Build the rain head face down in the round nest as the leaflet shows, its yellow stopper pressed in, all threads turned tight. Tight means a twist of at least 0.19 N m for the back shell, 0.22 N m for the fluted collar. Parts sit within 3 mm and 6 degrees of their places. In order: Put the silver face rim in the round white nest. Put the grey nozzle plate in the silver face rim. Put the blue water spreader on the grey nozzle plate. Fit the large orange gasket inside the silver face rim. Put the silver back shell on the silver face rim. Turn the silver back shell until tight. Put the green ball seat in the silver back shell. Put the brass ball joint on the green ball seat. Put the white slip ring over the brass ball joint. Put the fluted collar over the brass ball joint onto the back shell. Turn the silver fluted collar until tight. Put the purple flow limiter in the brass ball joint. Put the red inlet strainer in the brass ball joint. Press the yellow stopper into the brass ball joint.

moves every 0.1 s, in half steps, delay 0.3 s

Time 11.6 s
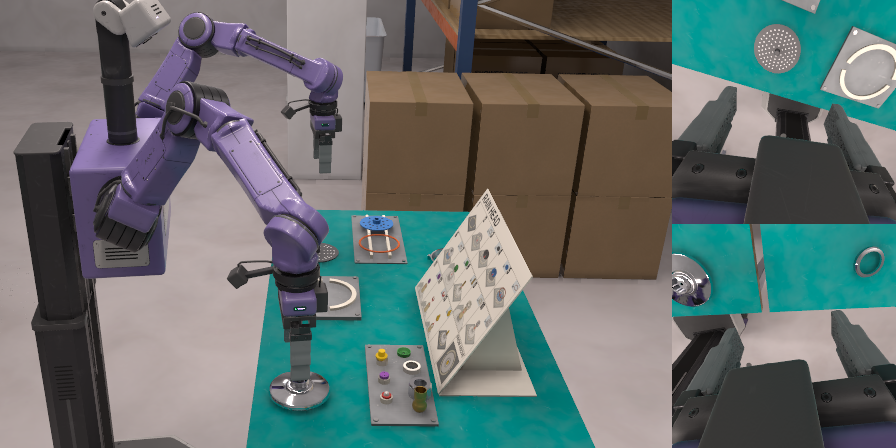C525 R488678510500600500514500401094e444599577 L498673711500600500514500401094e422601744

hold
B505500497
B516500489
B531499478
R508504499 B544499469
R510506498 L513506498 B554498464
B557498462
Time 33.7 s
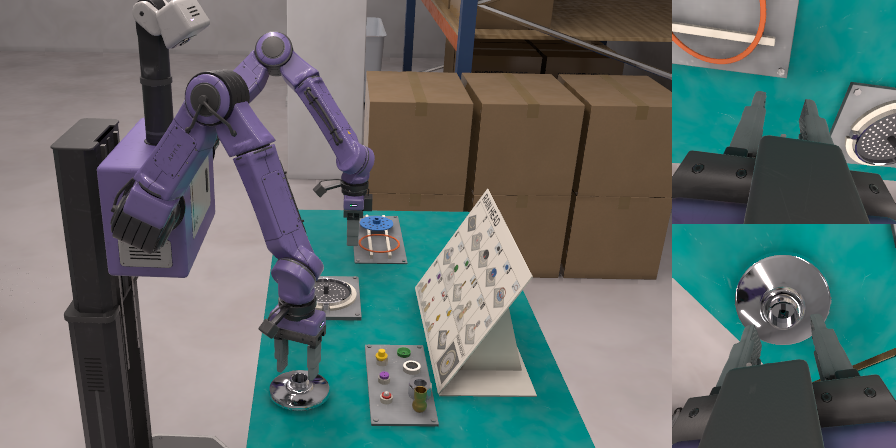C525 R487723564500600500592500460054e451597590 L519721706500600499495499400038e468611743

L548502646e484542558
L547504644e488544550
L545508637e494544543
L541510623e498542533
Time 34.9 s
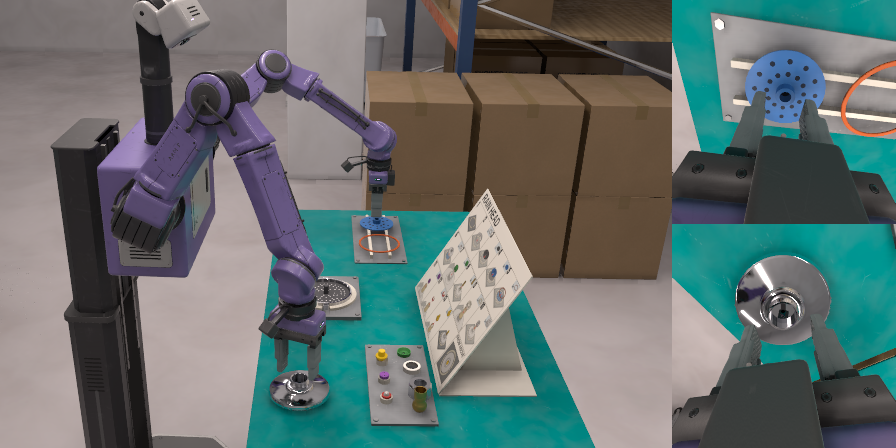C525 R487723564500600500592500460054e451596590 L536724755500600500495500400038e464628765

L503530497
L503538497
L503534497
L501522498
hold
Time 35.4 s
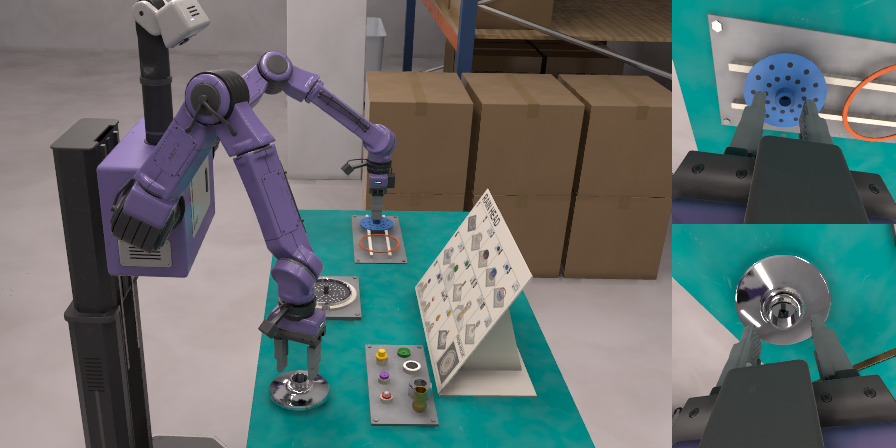C525 R487723564500600500592500460054e451596590 L536727755500600500495500400038e465628764

L498504499
hold
hold
hold
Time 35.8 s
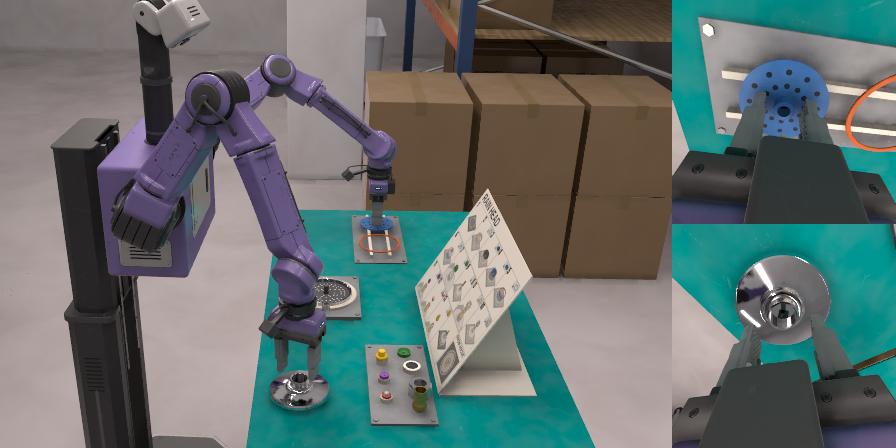C525 R487723564500600500592500460054e451596590 L537731755500600500495500400038e466630764

L500500500500500500476
hold
hold
hold
L500498500
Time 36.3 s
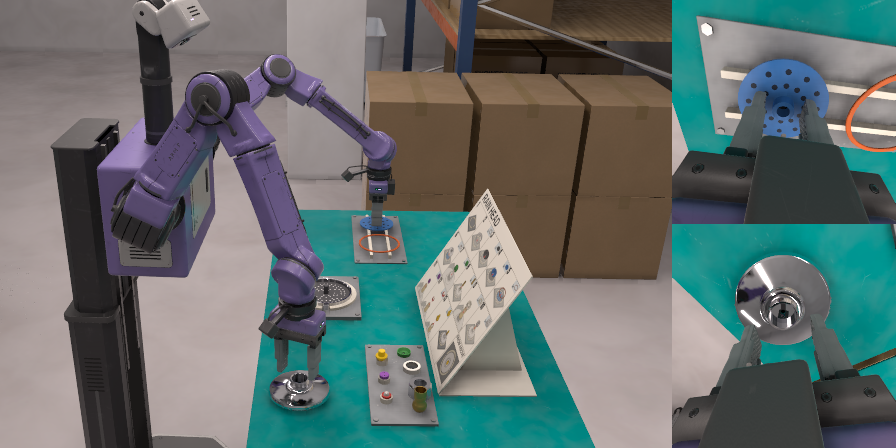C525 R487723564500600500592500460054e451596590 L536731755500600500495500400030e466630764

L498486499
L497470492
L488452465
L477442432e481456489
L466448399e484448478
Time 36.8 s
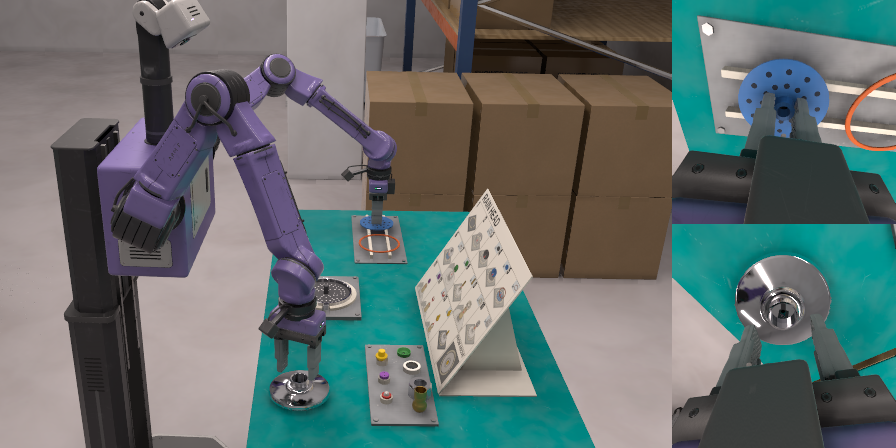C525 R487723564500600500592500460054e451596590 L536730755500600500495500400021e466630764

L459460377e491448468
L453476366e501450456
L450488360e508454448
L449496357e514458441
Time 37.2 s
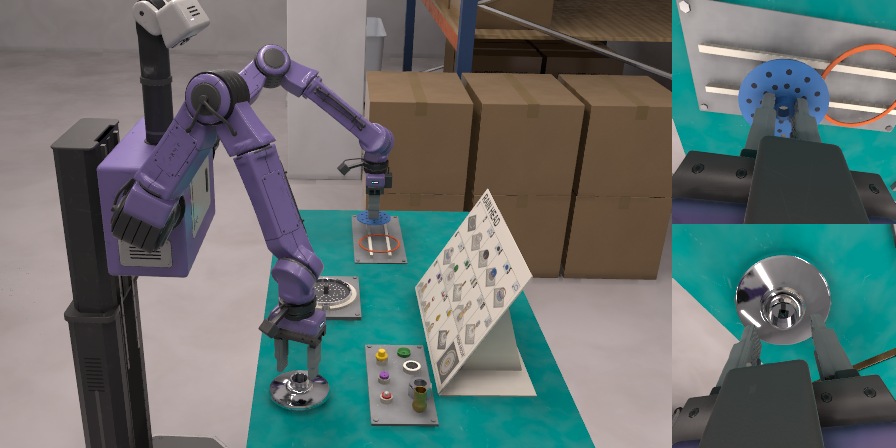C525 R487723564500600500592500460054e451597590 L533722744500600500495500400021e464624762

L449498357e520462435
L449498357e521466428
L449500357e522468423
L449500357e521472418
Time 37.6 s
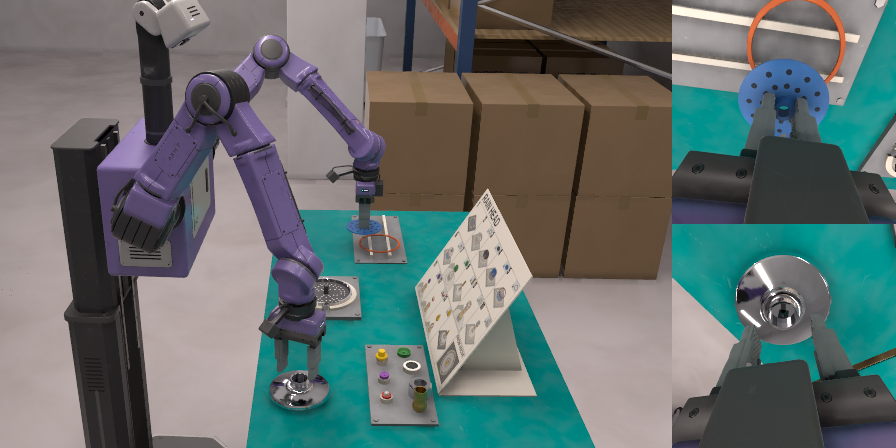C525 R487723564500600500592500460054e451597590 L525720722500600500495500400021e464616754

L451500356e521476412
L449500357e519480408
L449500357e518484404
L449502357e516488403
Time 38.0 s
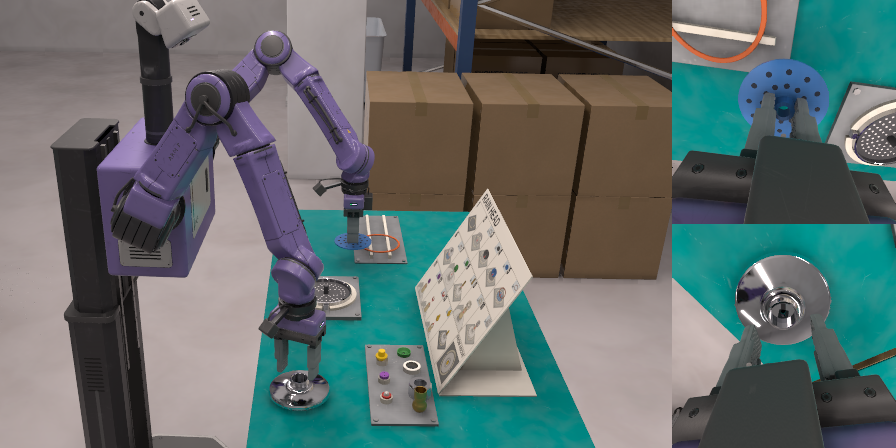C525 R487723564500600500592500460054e451596590 L517720700500600500495500400021e467610742

L449504357e513494400
L453508366e510502403
L456512380e508506412
L467516410
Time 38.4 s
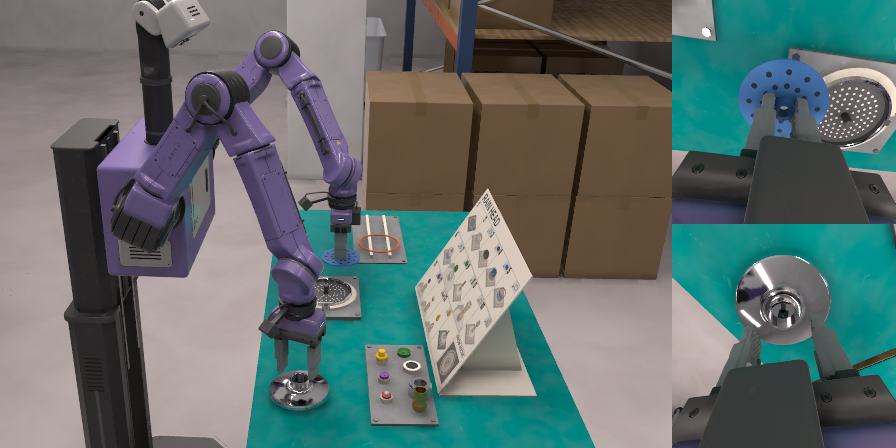C525 R487723564500600500592500460054e451596590 L509720677500600501495501400021e470607727

L480520440
L489518470
L496510486
hold
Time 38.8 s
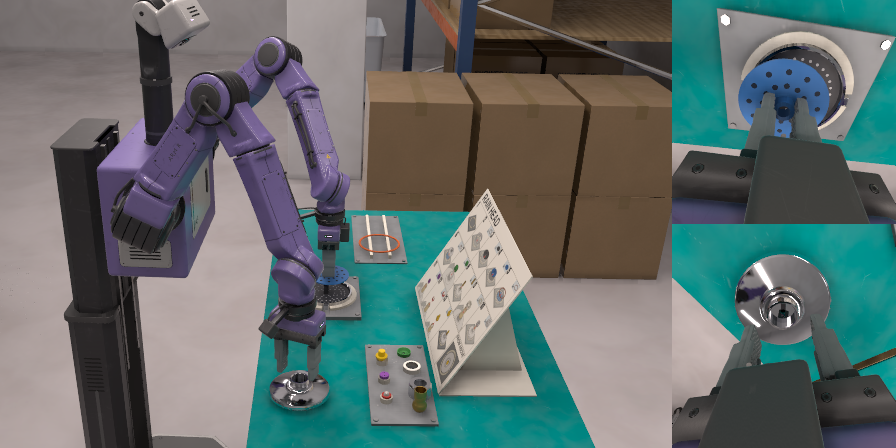C525 R487723564500600500592500460054e451597590 L502722659500600500495500400021e471608712

hold
hold
L500506500
L500510500
L500512500
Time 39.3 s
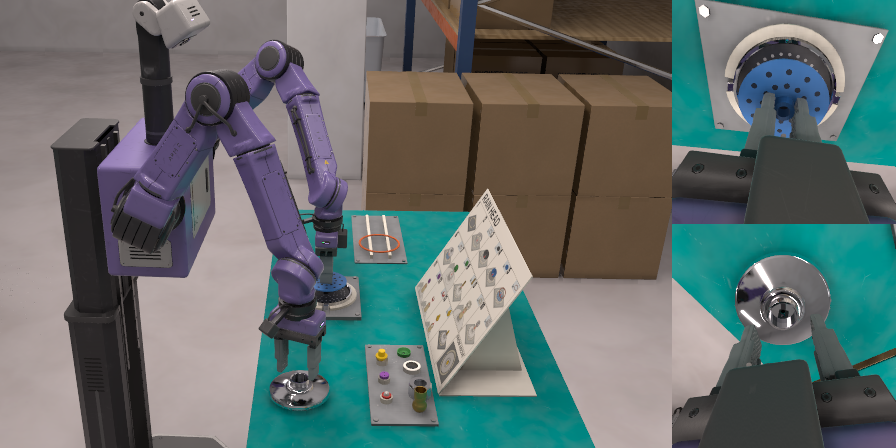C525 R487723564500600500592500460054e451597590 L501723657500600500495500400021e472609708

L500512500
L500512500
L500514500
L500520500
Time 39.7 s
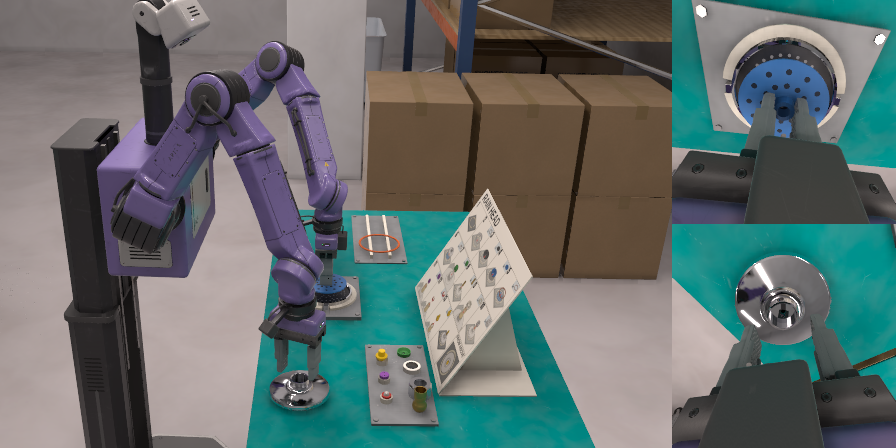C525 R487723564500600500592500460054e451597590 L501725656500600500495500400021e472609708

L499526502
L499526502
L500520500
L500514500
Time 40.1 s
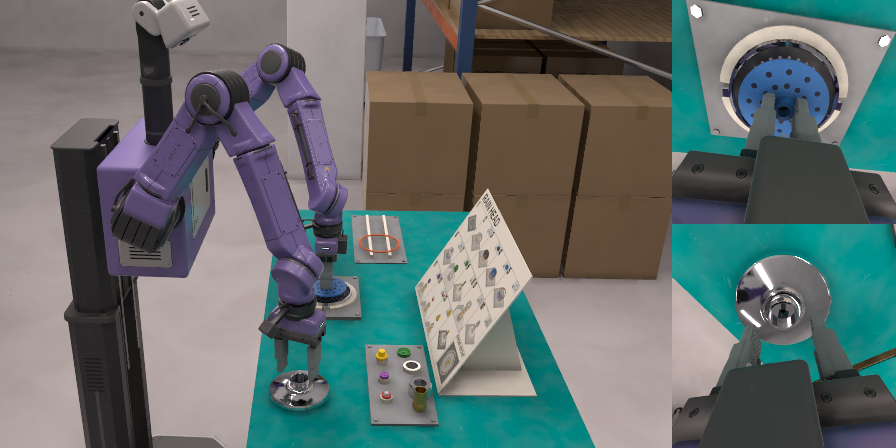C525 R487723564500600500592500460054e451597590 L501727656500600500495500400021e473610707

L500508500
hold
L500502500
hold
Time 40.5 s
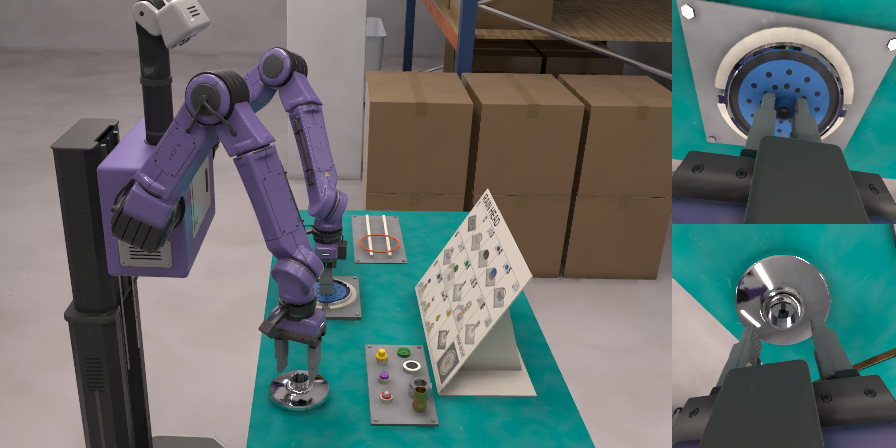C525 R487723564500600500592500460054e451597590 L501731656500600500495500400021e474612705

hold
L500502500500500500516
hold
hold
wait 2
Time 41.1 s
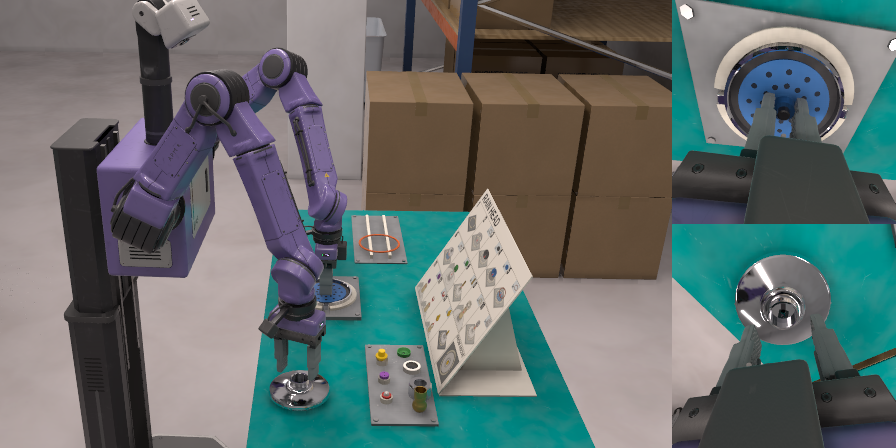C525 R487723564500600500592500460054e451597590 L501731656500600500495500400022e475612704

hold
L500478500500500500524
L502460504
L511448523e485476545
L523450549e489480565
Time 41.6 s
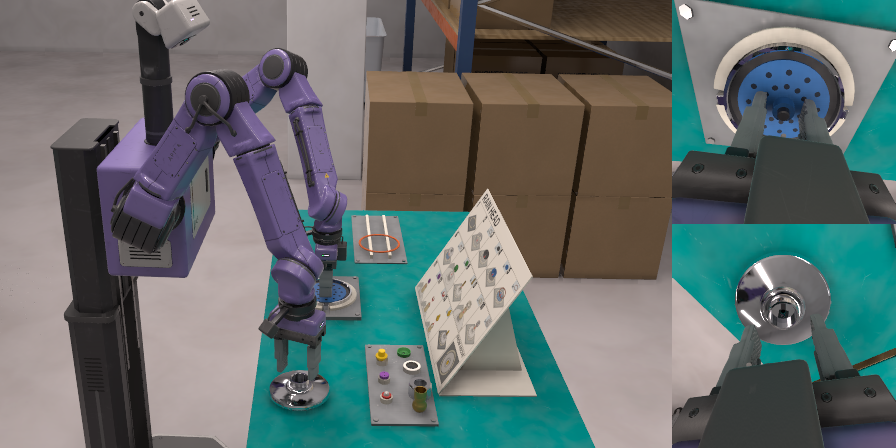C525 R487723564500600500592500460054e451597590 L501731656500600500495500400039e475612704

L541462584e493488581
L554474608e496496592
L562486623e498506597
L564494630e496512595
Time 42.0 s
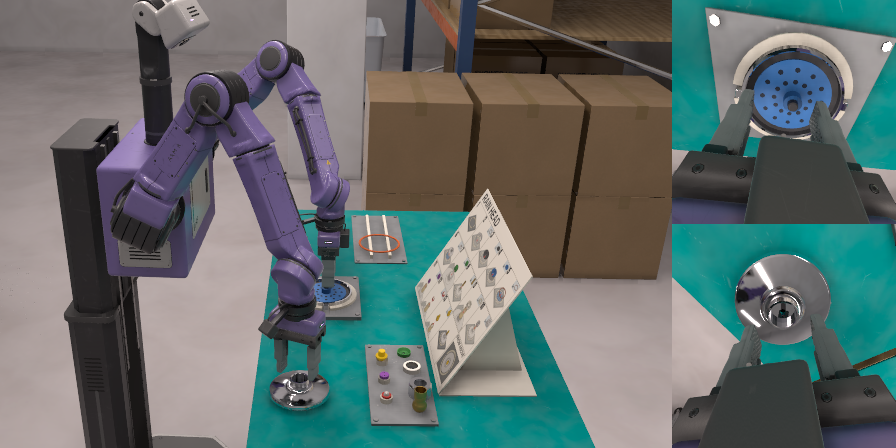C525 R487723564500600500592500460054e451597590 L503724661500600500495500400061e473609710

L564500633e496518590
L564502633e496522587
L566502632e494526583
L566502632e494530577
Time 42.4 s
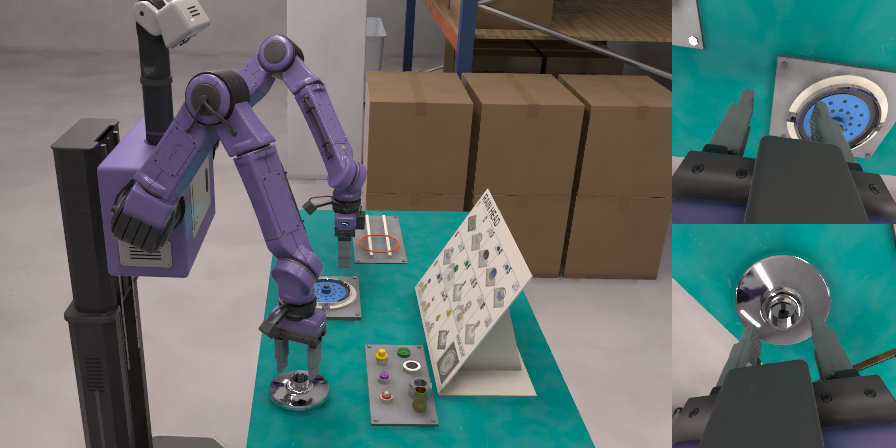C525 R487723564500600500592500460054e451597590 L513721680500600499495499400061e472609725

L564504633e493534571
L563506632e495538567
L558510622
L553514607
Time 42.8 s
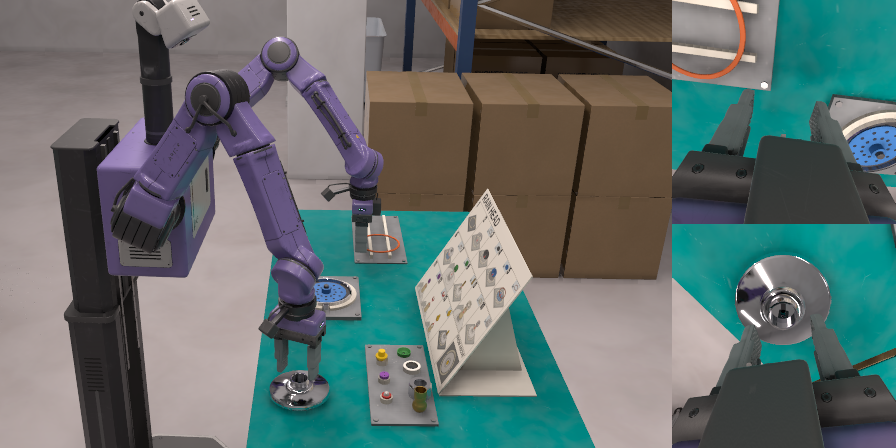C525 R487723564500600500592500460054e451596590 L524721700500600499495499400061e472613739

L539520580
L526522552
L512518526
hold
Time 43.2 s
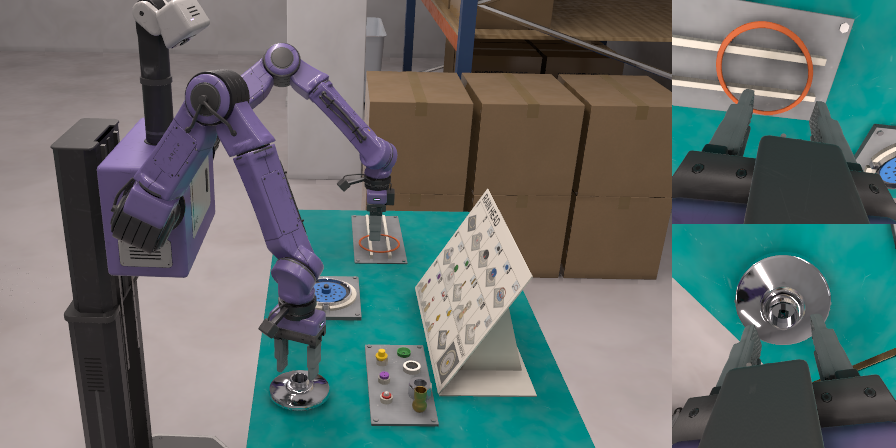C525 R487723564500600500592500460054e451597590 L534723719500600499495499400061e471619749

hold
hold
L500500500
hold
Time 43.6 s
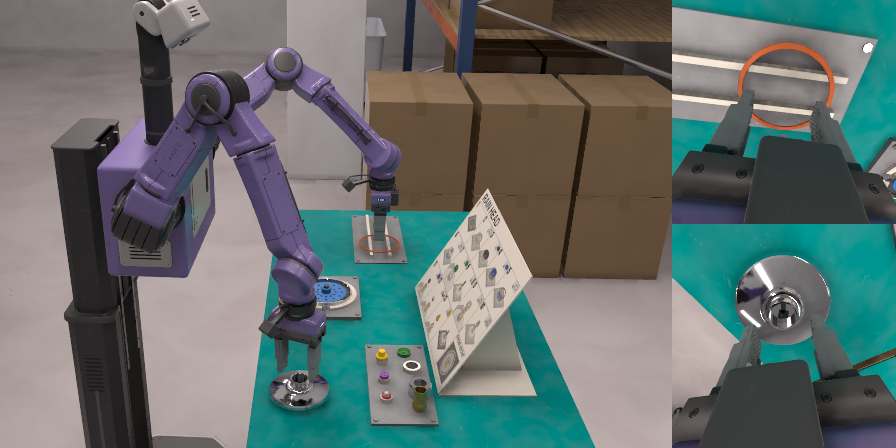C525 R487723564500600500592500460054e451597590 L536726724500600500495500400061e472623750

L501502498
L503514497
L504530495
L504536495
L503534497
L501522498
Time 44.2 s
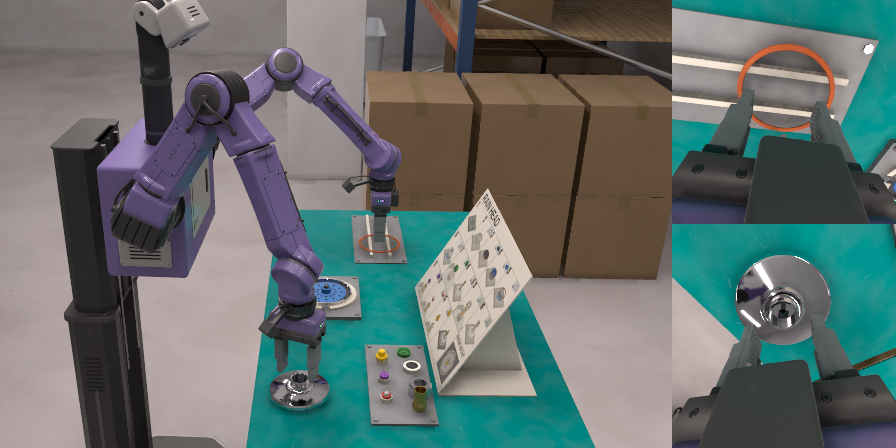C525 R487723564500600500592500460054e451597590 L536727724500600500495500400061e473623750

hold
hold
hold
hold
